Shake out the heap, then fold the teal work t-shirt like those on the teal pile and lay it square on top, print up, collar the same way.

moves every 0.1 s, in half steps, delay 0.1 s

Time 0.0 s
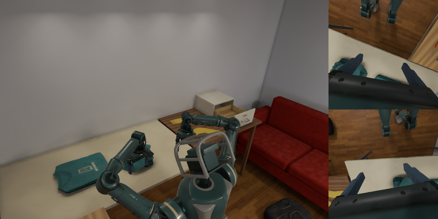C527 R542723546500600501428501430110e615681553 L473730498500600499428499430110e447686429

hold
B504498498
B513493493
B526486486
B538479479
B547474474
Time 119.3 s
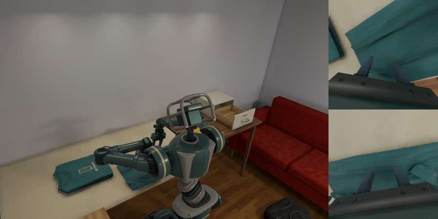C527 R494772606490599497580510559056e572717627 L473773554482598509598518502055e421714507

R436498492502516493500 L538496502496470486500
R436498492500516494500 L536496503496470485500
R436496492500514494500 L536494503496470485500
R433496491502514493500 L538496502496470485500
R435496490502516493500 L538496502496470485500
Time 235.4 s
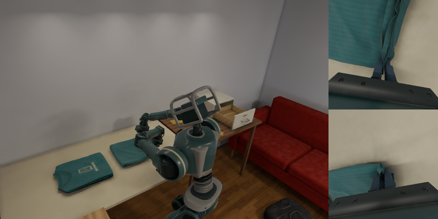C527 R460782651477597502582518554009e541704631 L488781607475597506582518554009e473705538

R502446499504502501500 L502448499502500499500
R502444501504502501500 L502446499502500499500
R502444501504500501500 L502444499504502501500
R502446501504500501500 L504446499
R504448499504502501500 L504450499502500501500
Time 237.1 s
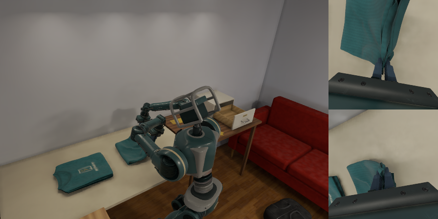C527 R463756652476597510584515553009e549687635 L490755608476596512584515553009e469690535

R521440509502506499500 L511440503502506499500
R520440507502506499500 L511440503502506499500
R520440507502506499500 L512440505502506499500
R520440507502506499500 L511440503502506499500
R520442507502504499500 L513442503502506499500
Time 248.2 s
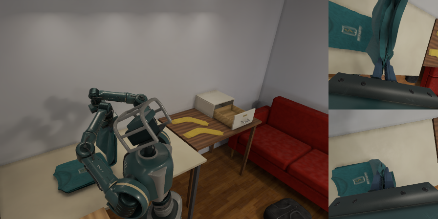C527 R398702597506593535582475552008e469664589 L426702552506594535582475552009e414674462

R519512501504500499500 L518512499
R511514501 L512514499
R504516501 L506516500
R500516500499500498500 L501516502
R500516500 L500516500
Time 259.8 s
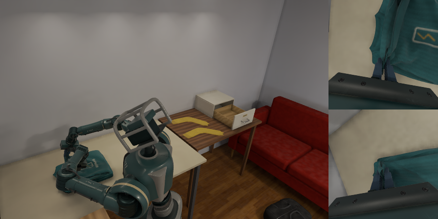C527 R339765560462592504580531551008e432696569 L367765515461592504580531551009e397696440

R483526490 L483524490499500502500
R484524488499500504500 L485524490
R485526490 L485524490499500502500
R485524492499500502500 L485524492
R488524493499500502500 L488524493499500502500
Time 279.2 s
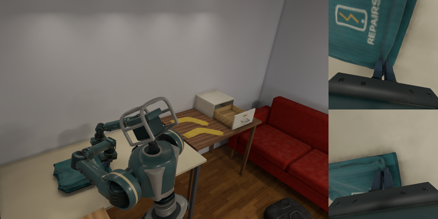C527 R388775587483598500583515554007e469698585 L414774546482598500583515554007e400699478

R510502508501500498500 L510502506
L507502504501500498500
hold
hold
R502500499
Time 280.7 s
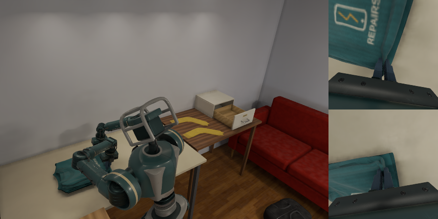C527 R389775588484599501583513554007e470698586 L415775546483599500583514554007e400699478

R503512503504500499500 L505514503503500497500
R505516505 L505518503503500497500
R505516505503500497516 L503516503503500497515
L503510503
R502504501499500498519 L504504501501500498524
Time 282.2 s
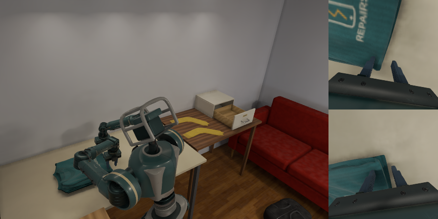C527 R395772592487599505583508555046e473695588 L421772550488599505584507554046e401699479

R497454497 L495452497505500503500
R495452495503502503540e504466499 L495452495503500503540
R482452486503502505540 L485454483501500504540
R467452478505500509540 L475452469501500504540
R461454471505500511540 L469452461501500504540
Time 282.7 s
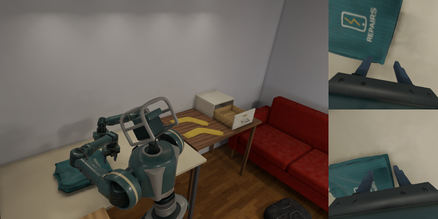C527 R391760589483598509583509554066e473687587 L418760547485599508583508555070e397692474

R459452472503502512540 L469452461502500506540
R461452471503502512535 L471454462502500506500
R462452473503502512500 L471452462500500506500
R461452471503500512500 L469452463499502504500
R460452474503500512500 L469452463501502504500
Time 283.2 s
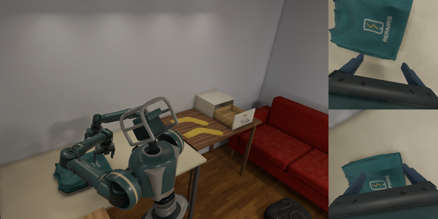C527 R380747582473595512583516554110e469682583 L410747536480598509583512554110e392683463

R459452472505502511500 L469454461501500504500
R464456474505502511500 L472456464500500506500
R477472483 L482472478
R493490496
L500500500
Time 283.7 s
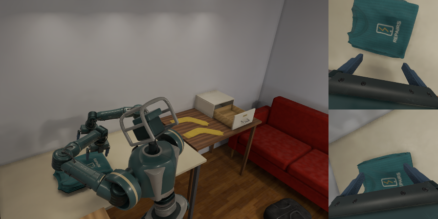C527 R373738577466593515582521553110e466679578 L404738529477597510583515554110e389678454

hold
R506500498 L501500498
R533496491 L511498487502500499500e499490490
R562494485501500498500 L520494476
R581490478501500496500 L527490470501500498500
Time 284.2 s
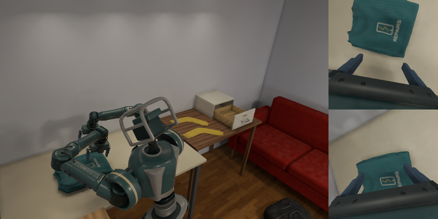C527 R380738575467593516582520554110e471676582 L406738527477597511583514554110e389677452

R583492478502500493500 L527490468501500498500
R581494478502500493500 L523492469504500499500
R581492478500500494500e551474521 L525492469
R581492478500500494500e553474519 L525492469501500498500
R582492480500500494500 L527492470501500498500
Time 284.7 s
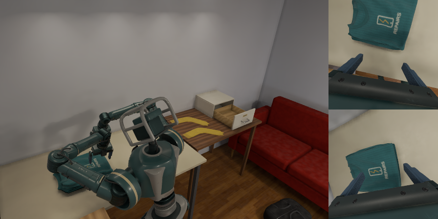C527 R401735569471594517583516554110e485669589 L413735519478597513583511554110e387675446

R582492480502500493500 L525492470501500498500
R581492478502500493500 L527492468501500498500
R583492478500500494500 L525492469
R581492478500500494500 L525492469502500499500
R582492480502500493500e550488507 L525492470502500499500
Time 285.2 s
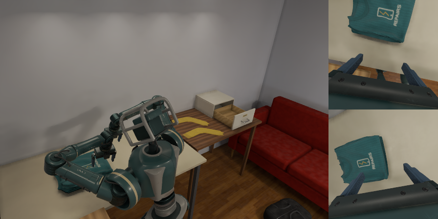C527 R423733563475595518583512555110e499666593 L420733510480597515583509554110e387673442

R581492478502500493500e549488505 L527492470501500498500
R583492478500500494500e552492507 L527492468501500498500
R575492480500500494500 L523492471501500498500
R549496489 L514494482
R517500495
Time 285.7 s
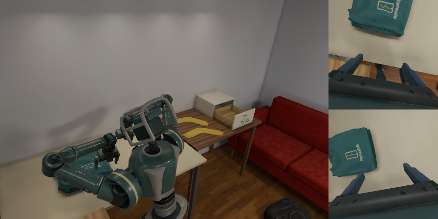C527 R442731558478596519583508555110e511665594 L426731503481597517583507555110e387672437

L500500500500500500500
hold
hold
hold
hold
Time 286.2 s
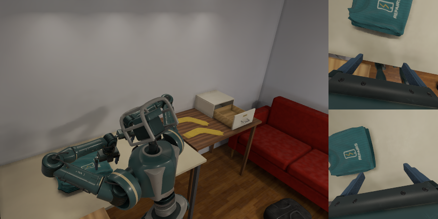C527 R442731558479596519583507555110e511665594 L426731503481597517583507555110e387672437

hold
hold
hold
hold
hold
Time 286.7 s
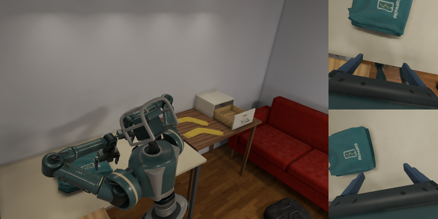C527 R442731558479596519583507555110e511665594 L426731503481597517583507555110e387672437

done
